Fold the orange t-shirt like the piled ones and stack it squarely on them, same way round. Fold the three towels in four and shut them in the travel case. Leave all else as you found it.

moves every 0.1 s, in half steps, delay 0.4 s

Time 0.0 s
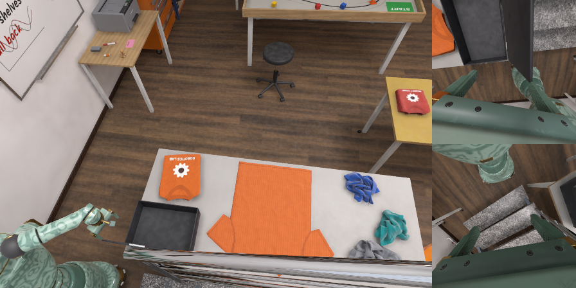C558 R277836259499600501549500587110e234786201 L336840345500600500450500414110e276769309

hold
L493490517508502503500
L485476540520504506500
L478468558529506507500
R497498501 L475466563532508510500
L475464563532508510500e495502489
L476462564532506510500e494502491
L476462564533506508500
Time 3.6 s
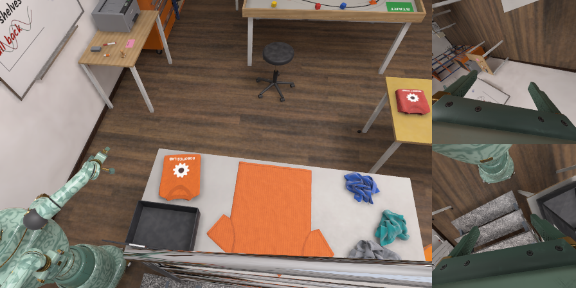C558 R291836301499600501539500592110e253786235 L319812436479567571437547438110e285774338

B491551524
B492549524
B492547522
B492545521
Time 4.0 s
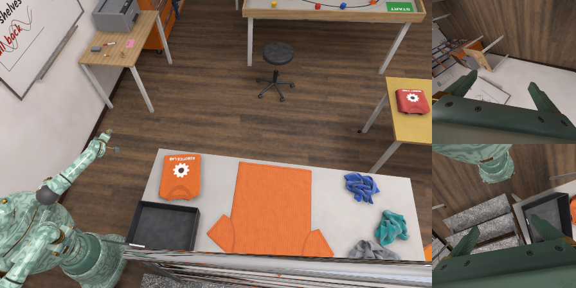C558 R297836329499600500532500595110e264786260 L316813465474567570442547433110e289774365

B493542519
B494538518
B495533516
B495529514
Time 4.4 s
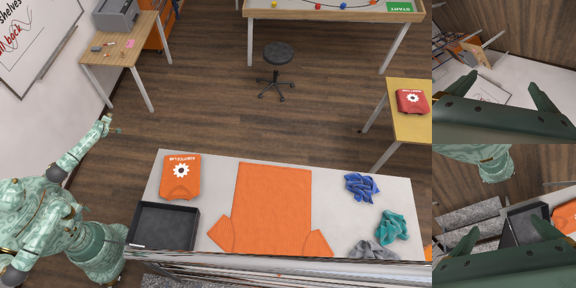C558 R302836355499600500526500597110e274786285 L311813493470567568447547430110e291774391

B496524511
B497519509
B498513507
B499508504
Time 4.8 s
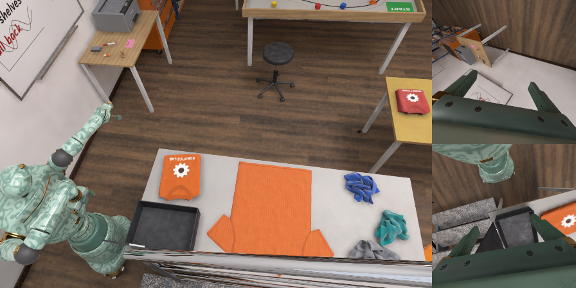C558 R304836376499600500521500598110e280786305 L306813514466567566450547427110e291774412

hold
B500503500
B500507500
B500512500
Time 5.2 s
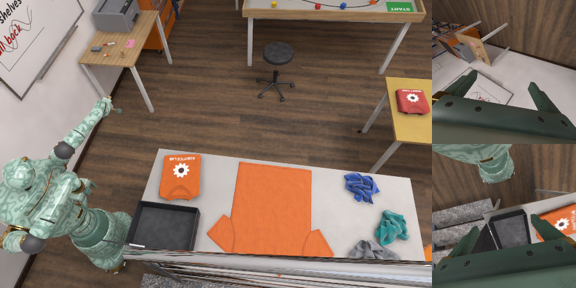C558 R304836385499600500519500598110e282786315 L303813523464567565452547426110e290774422

B500517500
B500521500
B500525500
B500529500
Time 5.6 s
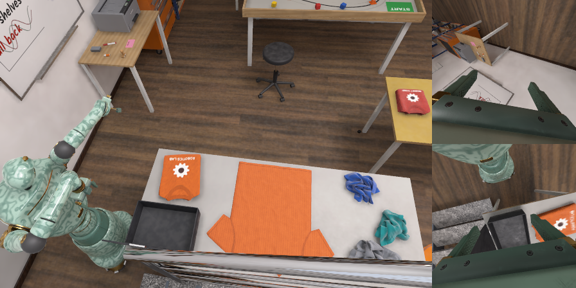C558 R304836386499600501519500598110e283786317 L303812524465567565452547426110e291774424

B500533500
B500537500
B500541500
B500544500
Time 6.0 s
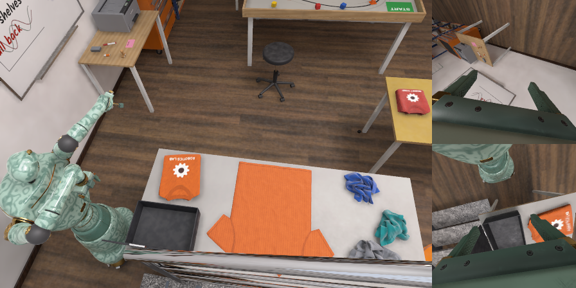C558 R306836396499600500518500598110e284786326 L305812534464567565452547426110e292774433

B500546500
B500549500
B500551500
B500553500
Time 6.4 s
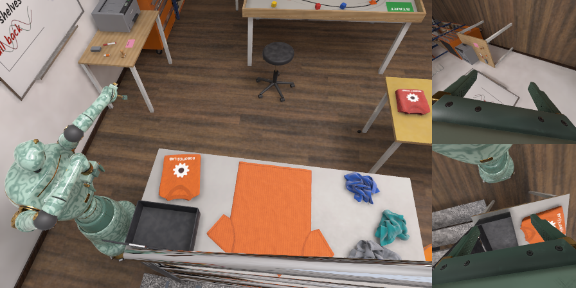C558 R309836412499600500518500598110e287786341 L308812550464567565452547426110e295774448

B500555500
B500556500
B500557500
B500558500
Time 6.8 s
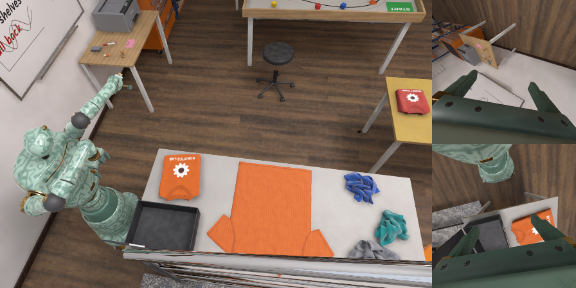C558 R313836433499600500518500598110e291786361 L312812571464567565452547426110e299774468

B500559500
B500558500
B500557500
B500557500
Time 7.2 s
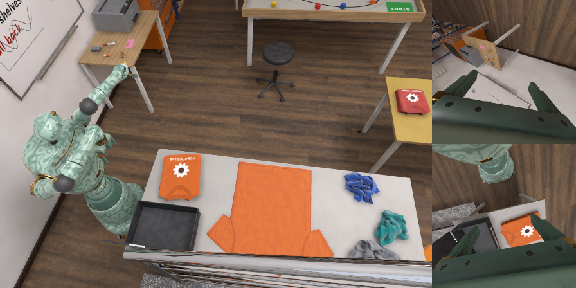C558 R318836456499600500518500598110e296786384 L316812594464567565452547426110e304774491

B500556500
B500554500
B500552500
B500550500
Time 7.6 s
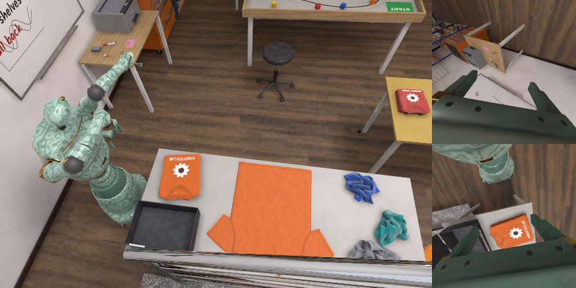C558 R322836480499600500518500598110e300786408 L321813618464567565452547426110e308774515

B500548500
B500545500
B500542500
B500538500
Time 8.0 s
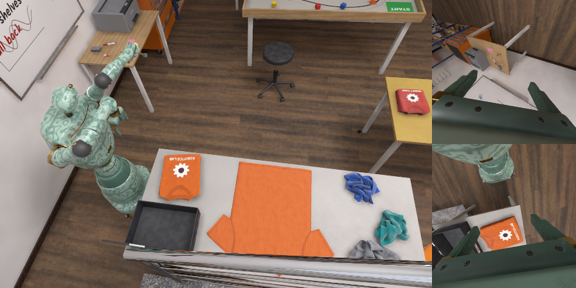C558 R327836503499600500518500598110e305786431 L325813641464567565452547426110e312774538

B500535500
B500531500
B500527500
B500523500
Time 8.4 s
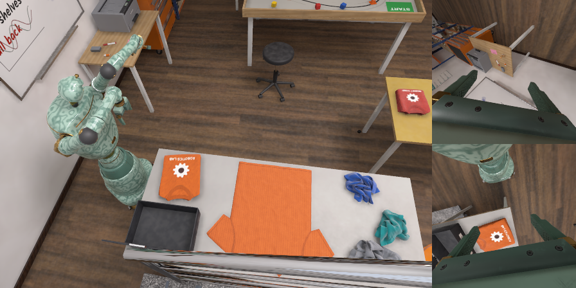C558 R330836521499600500518500598110e308786450 L329813659464567565452547426110e316774557

B500519500
B500514500
B500510500
hold
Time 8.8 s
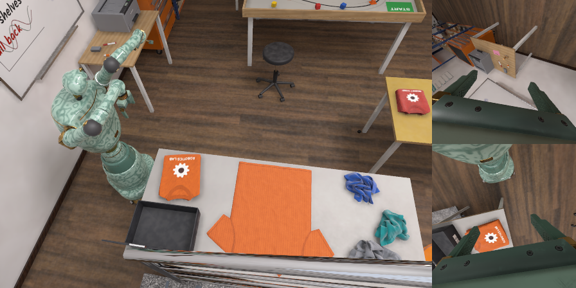C558 R333836534499600500518500598110e311786463 L331813672464567565452547426110e319774570

hold
hold
hold
hold
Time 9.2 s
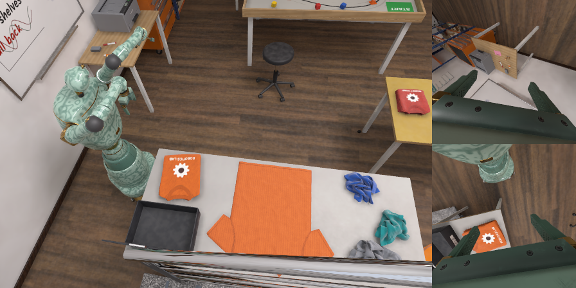C558 R334836539499600500518500598110e312786469 L332813677464567565452547426110e320774576

hold
hold
L494502501499498502500
L487510501496496502500
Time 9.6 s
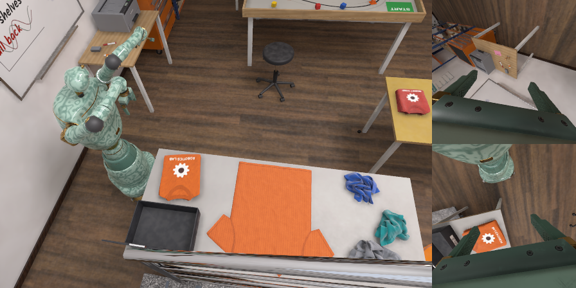C558 R334836538499600500519500598110e312786470 L332812677464567565452547426110e320774577

L479518505492492502500e515508510
L471524507488490504500e523514513
L464530507487486505500e527516521
L455536506484482506500e529518525
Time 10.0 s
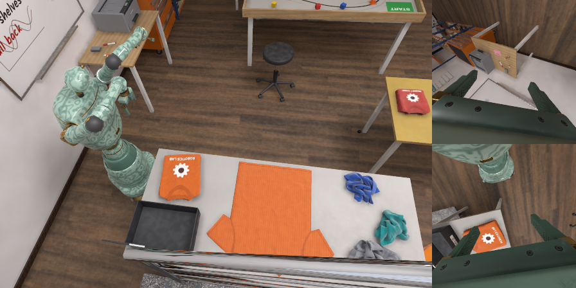C558 R334836539499600500518500598110e312786470 L332813677463567564453546425110e320775577

L448540506482480505500e536524529
L442540504481478504500e539530531
L438540502479476503500e542536538
L436540498480474501500e545544545
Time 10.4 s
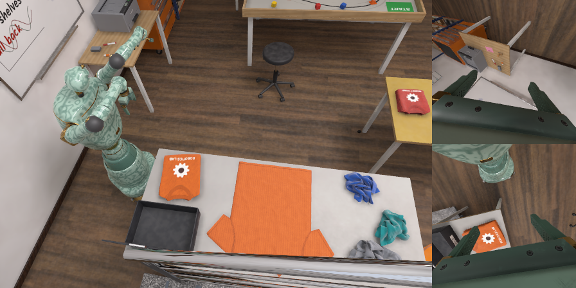C558 R334836539499600500518500598110e312786470 L326819678456571555458538417110e324777580

L435538497481472499500e546550546
L435534497483472496500e545556555
L435528500488472492500e544564556
L440520503493474488500e542572560
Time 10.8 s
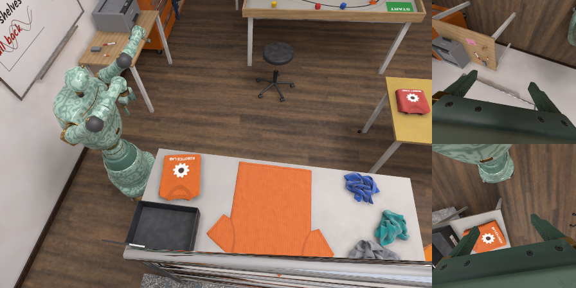C558 R334836539499600500518500598110e312786470 L314828679447577536472524407110e332783587

L444508508502478487500e536578565
L449496514510484485500e529584572
Re500500500 L456482523522490486500e523592573
L462464532531500490500e513594574
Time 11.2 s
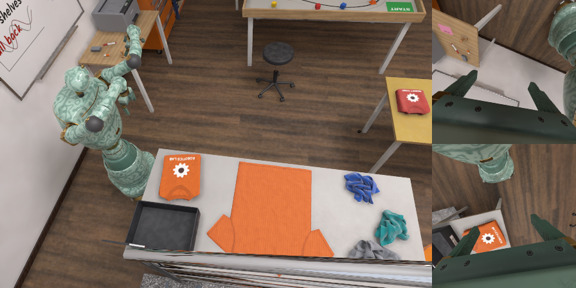C558 R334836539499600500518500598110e312786470 L300835679446582516492515401110e342794598

L472442539539510495500e502598579
L484416542548520504500e489594584
L496392538559526513500e478594586
L509370526565526525500e467584584
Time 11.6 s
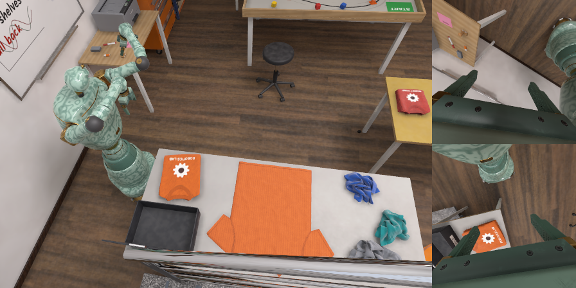C558 R334836539499600500518500598110e312785469 L291833683453586520504525403110e348812612

L525356505569520530500e458566580
L539352481571512526500e454546575
L548358457577500518500e452530571
L551370438582492504500e451516569
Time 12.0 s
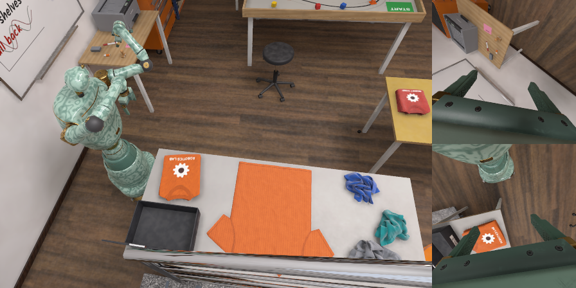C558 R334836539499600500518500598110e312786470 L289814691456569557489559420110e346831630

L557388423585490492500e450502563
L561406413588492484500e450496560
L569428409589496485500e448494556
L572452407586498490500e448494552
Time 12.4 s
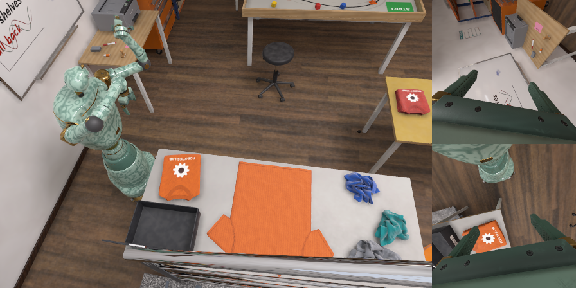C558 R334836539499600500519500598110e312786470 L298784686451522585473588462110e338842646

L564474401580492496500e449488548
L546496389573480503500e454486539
L517516367566456506500e459480533
L491540345556432499500e470482523
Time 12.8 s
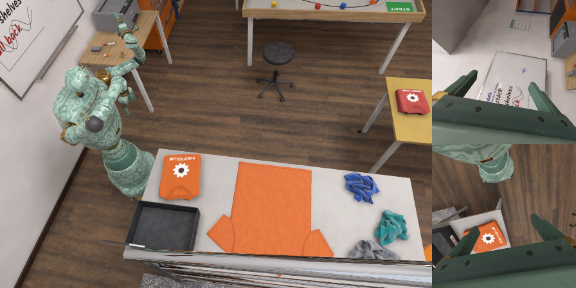C558 R334836539499600500518500598110e312786470 L312766667448473581482596521110e328842658

L475562333541418486500e484482513
L467586333525412471500e498486503
L466604342510412453500e502484501
L470622355495416436500e507482497
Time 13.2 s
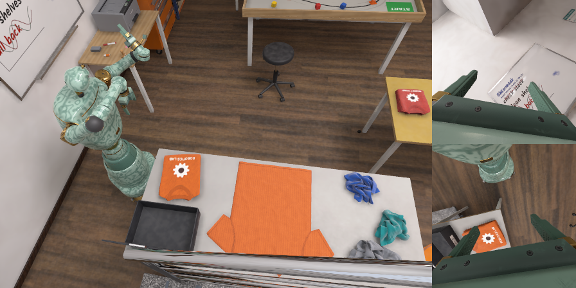C558 R334836539499600500518500598110e312786470 L320767642436438545469574559110e318839666

L476632371480426419500e512478493
L486634392468442408500e517478490
L499628412460458401500e514474490
L511620430457474396500e515470488
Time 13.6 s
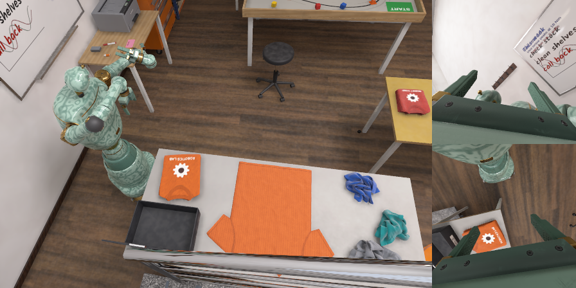C558 R334836539499600500518500598110e312786470 L314785610414451490451576543110e317836668

L521610444456490393500e516468487
L533602455457504396500e519474486
L547592466460516398500e517472485
L557582476465524402500e514472486
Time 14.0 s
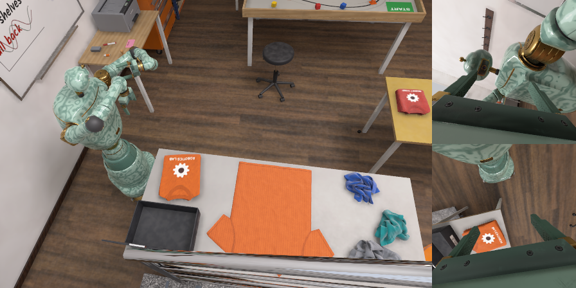C558 R334836539499600500518500598110e312786470 L312812589408500461497600507110e319832666

L563570485470532405500e507464490
L566562491475538408500e507468493
L573550496481544413500e508472488
L578540499488548417500e508474488
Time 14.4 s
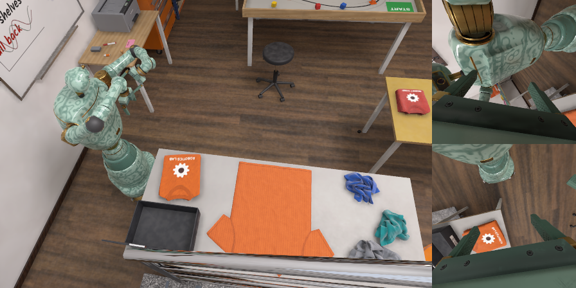C558 R334836539499600500518500598110e312786470 L320833580424550457563574475110e323827663

L580526503495550422500e506470487
L578516506499550427500e501470491
L575508510504550433500e500472493
L574498511509550436500e498470492
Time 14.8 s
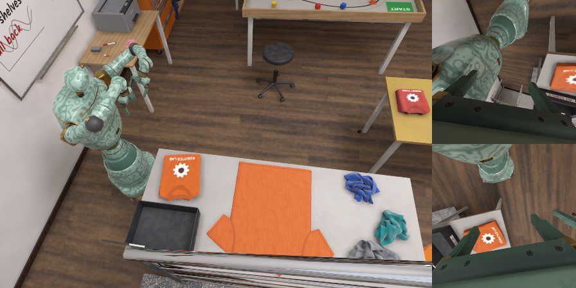C558 R334836539499600500518500598110e312786470 L335846578456582463580518443110e325820661

L570492511513548441500
L564486509516544448500
L558482510517540453500
L554480510517538456500
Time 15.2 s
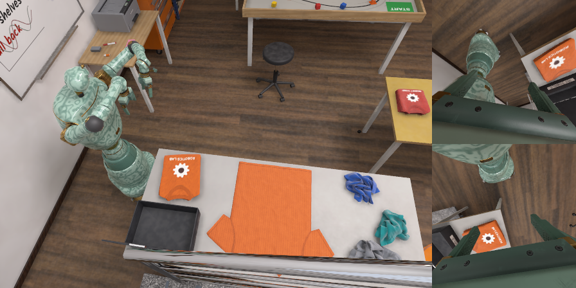C558 R334836539499600500518500598110e312785470 L351849580490596473553482417110e325815659

L547478510518534462500
L540476508518530466500
L536478507517526471500
L530480506516522477500
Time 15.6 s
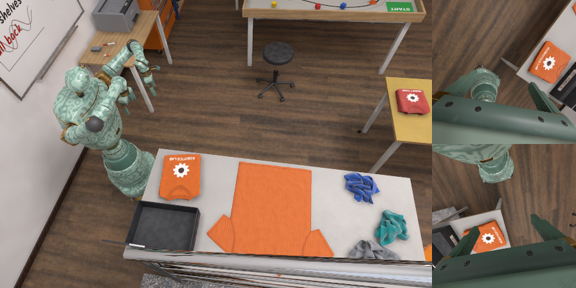C558 R334836539499600500518500598110e312786470 L365847582518597482517479404110e325810657

L523482506513518480500
L517484504511514483500
L512488503509510489500
L509492501506506494500
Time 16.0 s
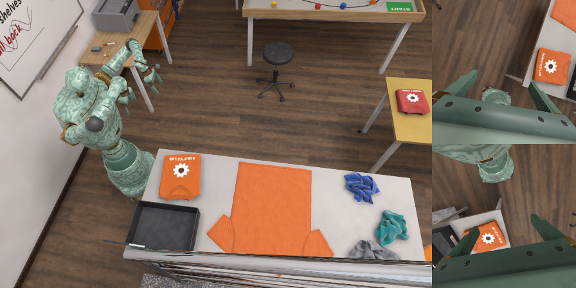C558 R334836539499600500518500598110e312786470 L373842584537592488491491401110e325807656

L504496501502502497500
hold
hold
hold
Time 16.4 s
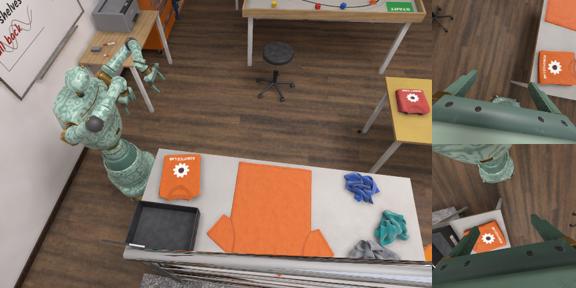C558 R334836539499600500518500598110e312786470 L377839585545589491481499402110e324805656

hold
L498498499
hold
L497498501
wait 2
R502500494
R512502465498500492500
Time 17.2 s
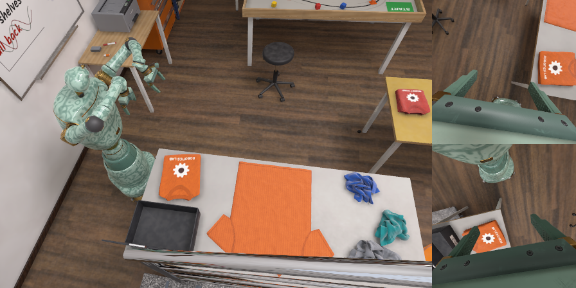C558 R334836539499600500518500598110e312786470 L377839584546588491481500402110e324805655

R522502431497500483500
R528502412496500481500
R529502411496500481500
R529504414495500482500
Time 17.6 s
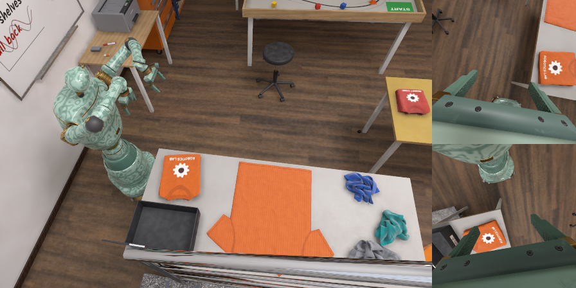C558 R334837538499600500518500598110e312786469 L377839585546588491481500402110e324805655

R529502414495502482500
R529502414496502481500
R529502414496500481500
R529502414496500481500
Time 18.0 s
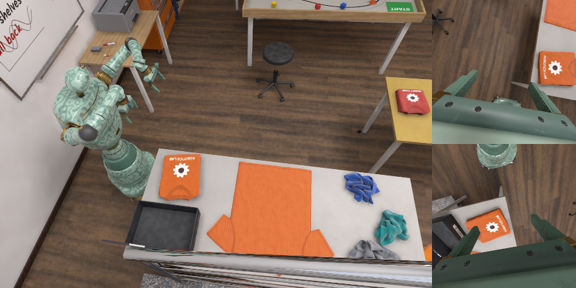C558 R340837520513599498518500598110e307786456 L377839584546588491481500402110e324805656

R529502414495500479500
R529502414495502479500
R529500414495502482500
R528500415495500482500
